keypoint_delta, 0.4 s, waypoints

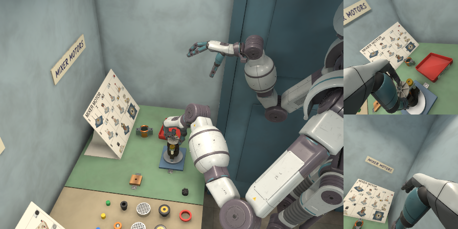R 150 733 1277, -57 81 11, -74 -57 36, 119, tips 21 -14 152, 30 130 154, 6 130 154. L 23 1017 1059, -2 100 1, 87 2 -49, 28, tips 21 -25 153, 22 -92 154, 9 -54 80. Base. Camera 1156, 1 63 77, 100 -1 0

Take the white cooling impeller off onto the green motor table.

R500500500t500500500i500500500m500500500 L500493500487499507513500492t502471492i504530492m500499498 B500500500
